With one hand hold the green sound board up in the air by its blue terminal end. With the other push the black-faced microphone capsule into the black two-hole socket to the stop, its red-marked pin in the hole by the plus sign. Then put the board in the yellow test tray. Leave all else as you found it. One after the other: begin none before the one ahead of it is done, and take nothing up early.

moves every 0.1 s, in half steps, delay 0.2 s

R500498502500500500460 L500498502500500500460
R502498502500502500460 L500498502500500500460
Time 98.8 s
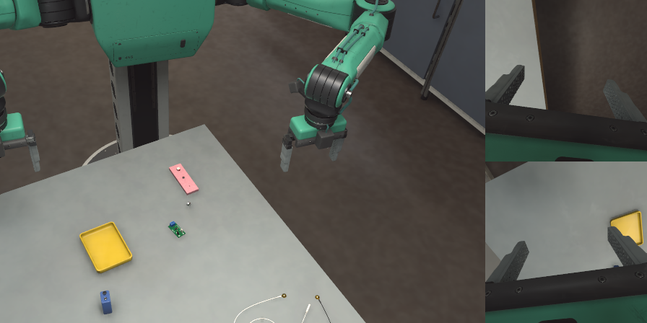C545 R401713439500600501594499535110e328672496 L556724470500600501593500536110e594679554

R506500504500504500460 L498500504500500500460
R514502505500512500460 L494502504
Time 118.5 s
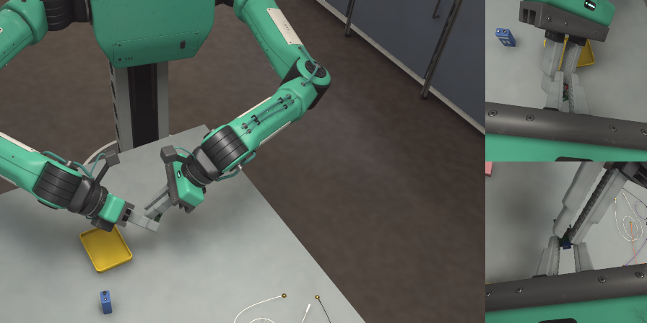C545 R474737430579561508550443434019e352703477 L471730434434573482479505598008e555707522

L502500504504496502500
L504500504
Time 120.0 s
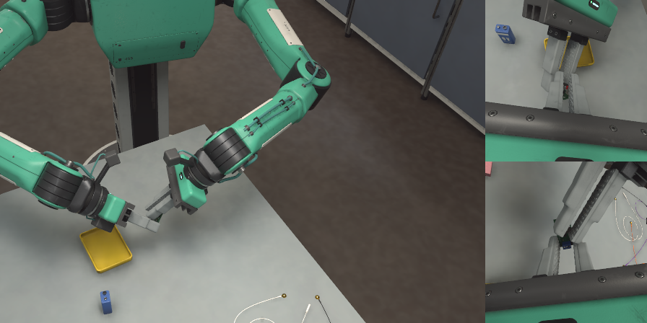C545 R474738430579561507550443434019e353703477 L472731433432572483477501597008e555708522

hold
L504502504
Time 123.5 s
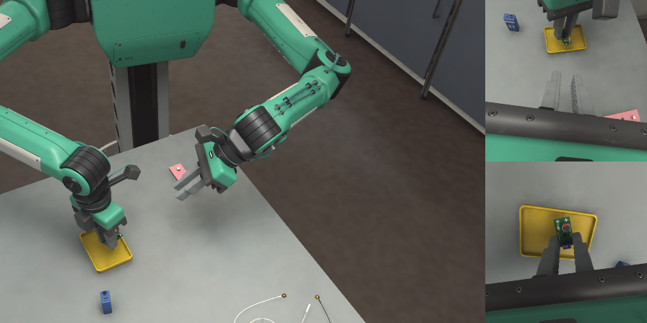C545 R448751427509600498577492437019e362685473 L486721440432571483477501597015e567703528

hold
R502500502
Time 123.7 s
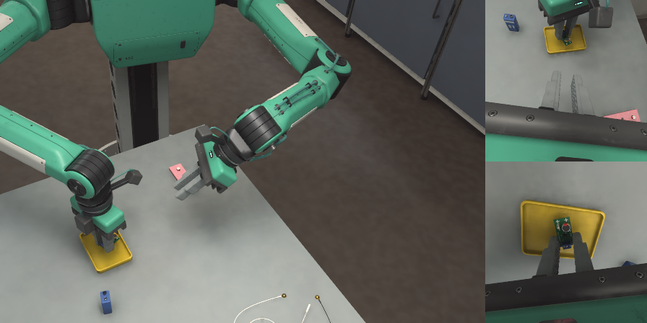C545 R447753427504600498577495437019e363685472 L486721440432572483477501597015e567703528

hold
hold
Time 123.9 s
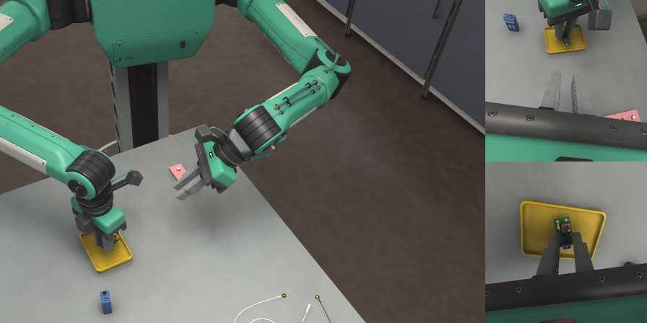C545 R447753427504600497577495437019e364685472 L486721440432572483477501597015e567703528

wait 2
L500498504
R498496502
hold
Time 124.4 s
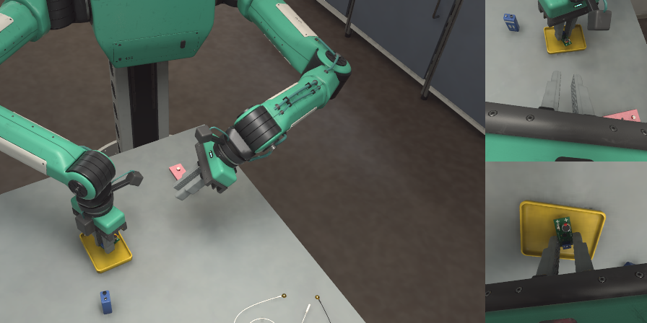C545 R447753427504600498577495437019e364685472 L486721440432572483477501597015e567703528

L500496502
hold
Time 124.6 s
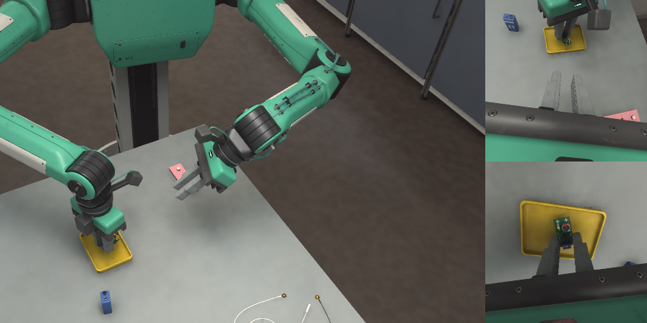C545 R447753427504600498577495437019e364685472 L486721440432572483477501597015e567703528

hold
R502500504
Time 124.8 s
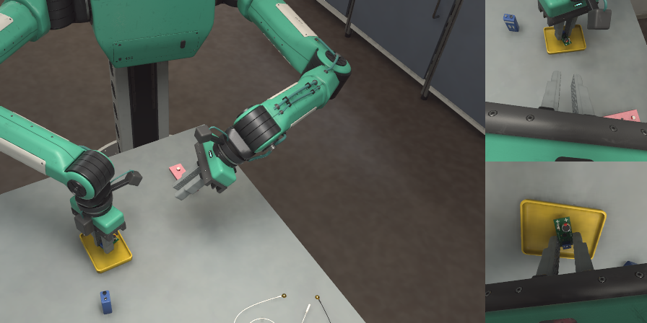C545 R447753427504600498577495437019e364685472 L485721440432572483477501597015e567703528

R502504504
R500508502
R500510502
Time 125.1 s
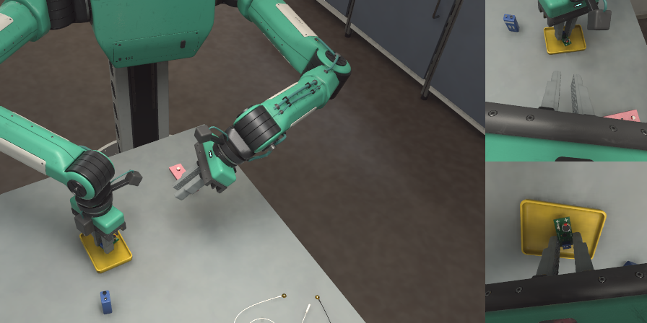C545 R447753427504600498577495437019e364685472 L485721440432572483477501597015e567703528

R500508502
R502504502
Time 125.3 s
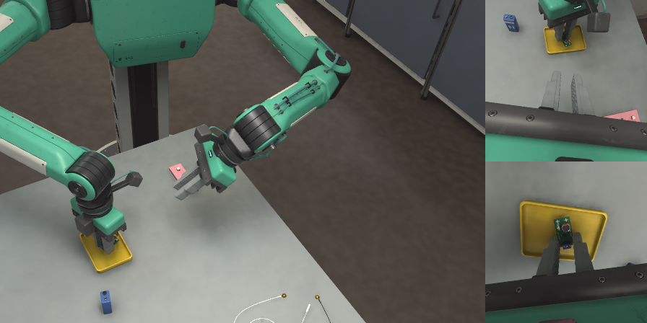C545 R447755427504600498577495437019e364685472 L485721440432572483477501597015e567703528

R502502502
R502502502
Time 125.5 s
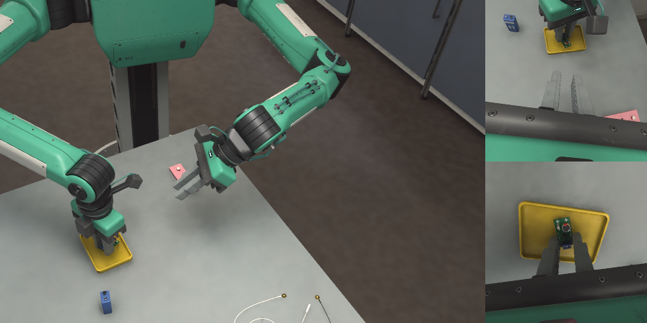C545 R447756427504600498577495437019e364686472 L485721440432572483477501597015e567703528

R500504502
R500504502
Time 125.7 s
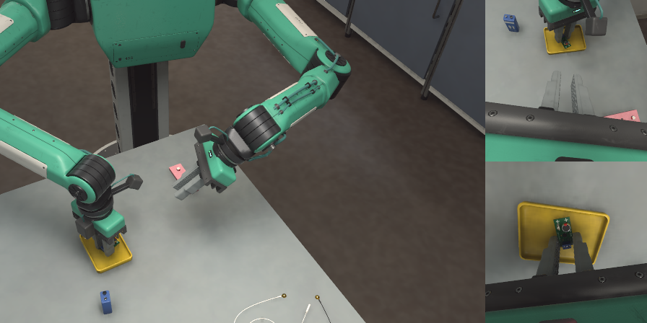C545 R447756427504600498577495437019e364686472 L485721440432572483477501597015e567703528

R500504502
R500498502
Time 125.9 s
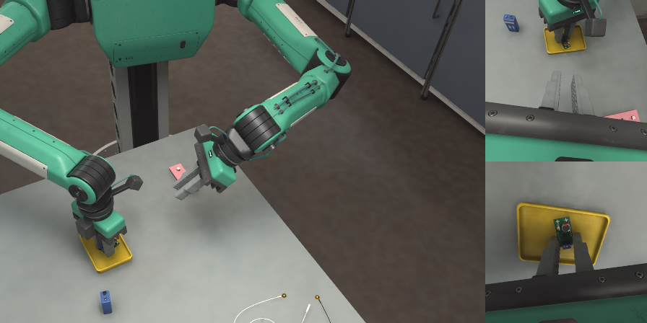C545 R447757427504600498577495437019e364686472 L485721440432572483477501597015e567703528

hold
hold
hold
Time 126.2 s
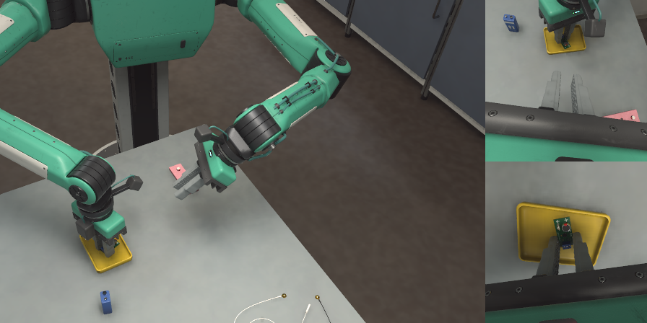C545 R447757427504600498577495437019e364686472 L486721440432572483477501597015e567703528

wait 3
R500496502
hold
hold
R502496504
hold
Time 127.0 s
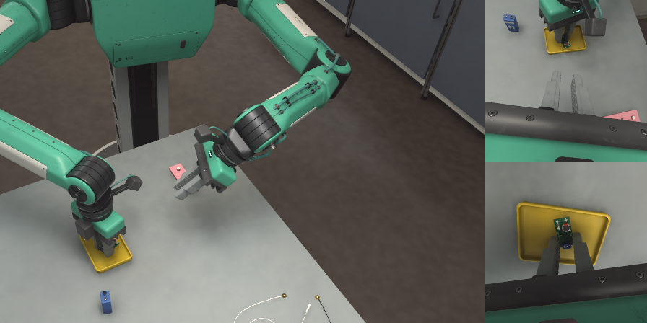C545 R447757427504600498577495437019e364686472 L485721440432572483477501597015e567703528

hold
hold
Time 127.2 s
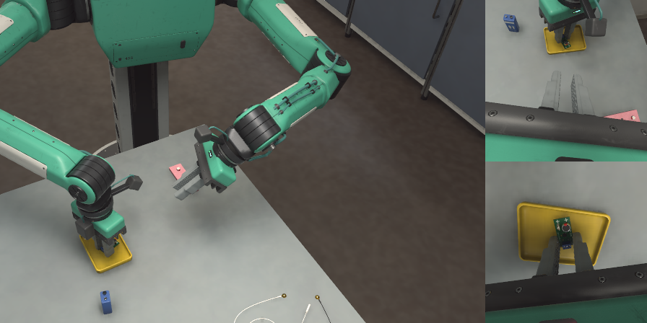C545 R447757428504600498577495437019e364686472 L485721440432572483477501597015e567703528

R502498502500500500511
hold
hold
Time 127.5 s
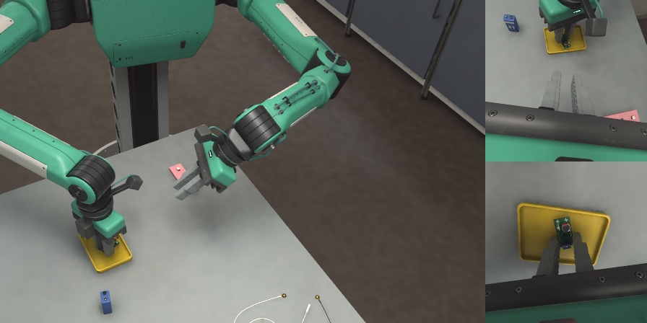C545 R447757428504600498577495437019e364686472 L485721440432572483477501597015e567703528

R500498502
R500492502
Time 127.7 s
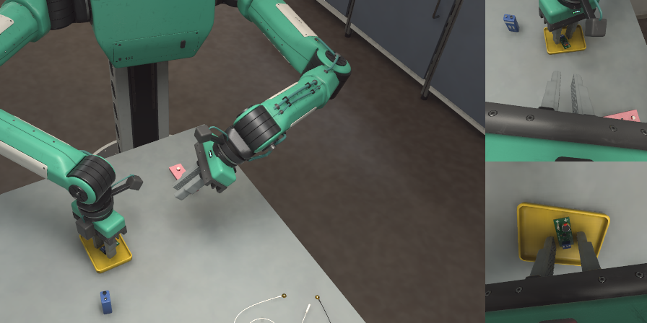C545 R447757427504600498577495437030e364686472 L485721440432572483477501597015e567703528

R500484502
R500470502
R498456504
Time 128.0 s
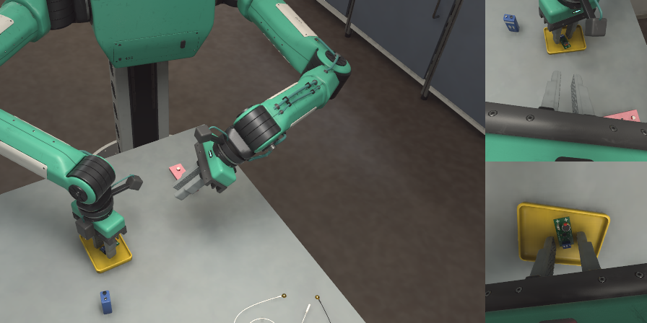C545 R447756427504600498577495437030e364686472 L485721440432572483477501597015e567703528

R492442505
R479436506
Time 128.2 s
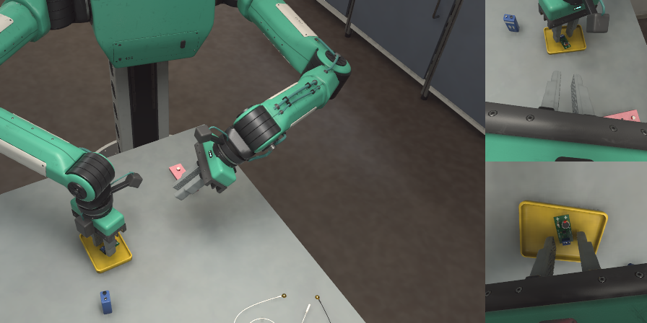C545 R447754427504600498577495437030e364685472 L485721440432572483477501597015e567703528

R469440508
R463454509
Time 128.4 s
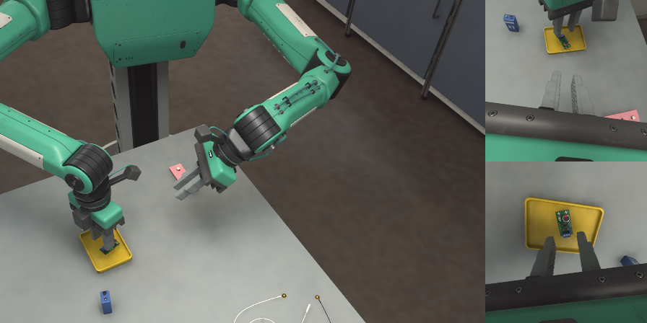C545 R446748428504600498577495437030e362683473 L486721440432571483477501597015e567703528

R467468508
R475482506
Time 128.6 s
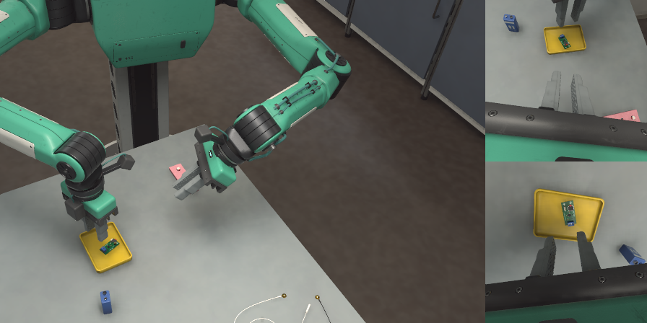C545 R443741428504600497577495437030e359680474 L485721440432571483477501597015e567703528

R488490503
hold
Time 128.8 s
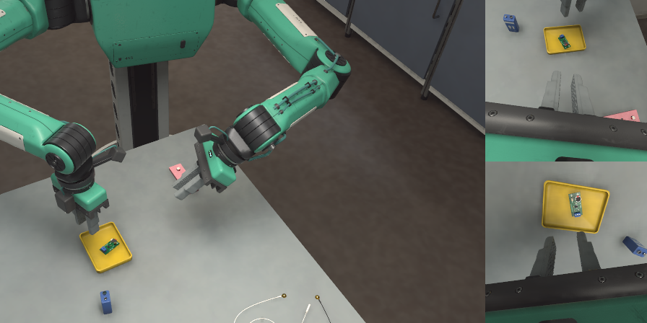C545 R439738429504600498577495437030e356679476 L485721440432572483477501597015e567703528

hold
R500498504
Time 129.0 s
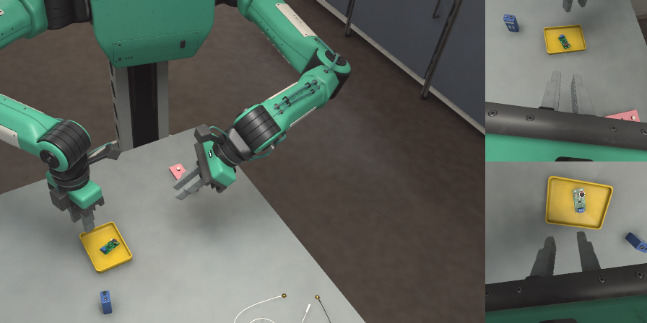C545 R437737429504600498577495437030e354679477 L485721440432572483477501597015e567703528

R500498504
hold
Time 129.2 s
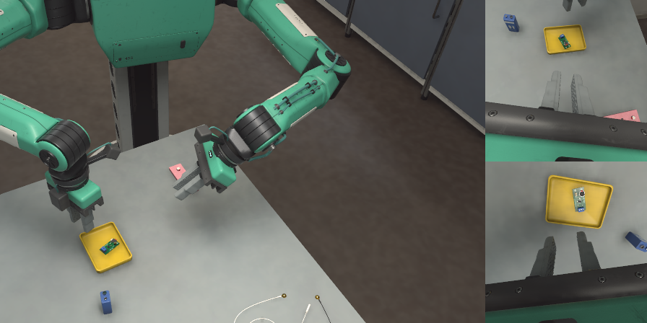C545 R437737429504600498577495437030e354679477 L485721440432572483477501597015e567703528

hold
hold
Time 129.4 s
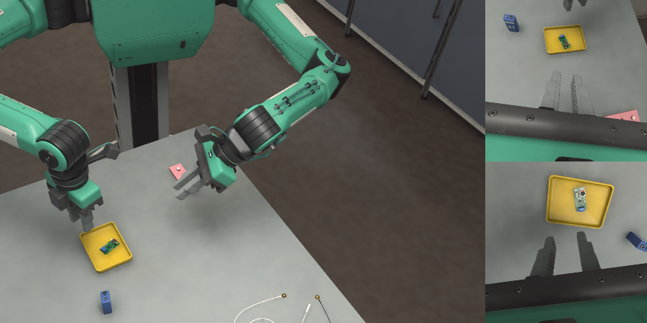C545 R437737429504600498577495437030e354679477 L485721440432572483477501597015e567703528

hold
hold
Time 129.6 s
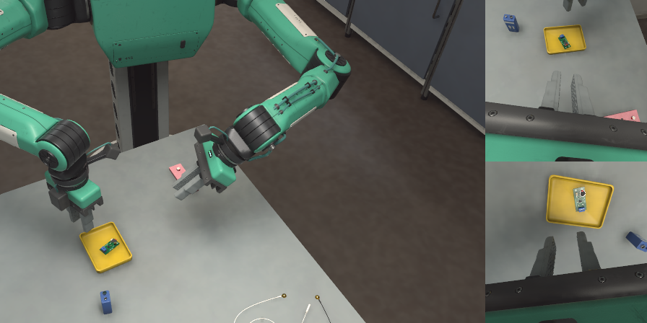C545 R437737429504600498577495437030e354679477 L485721440432572483477501597015e567703528

hold
hold
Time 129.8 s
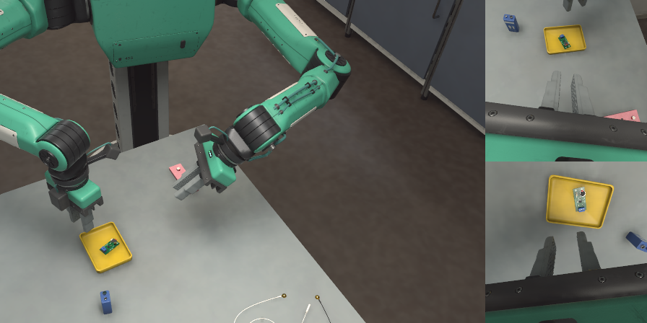C545 R437737429504600498577495437030e354679477 L485721440432572483477501597015e567703528

hold
hold
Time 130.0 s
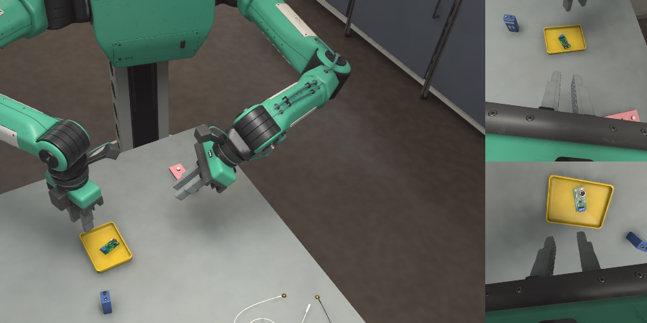C545 R437737429504600498577495437030e354679477 L485721440432572483477501597015e567703528

done
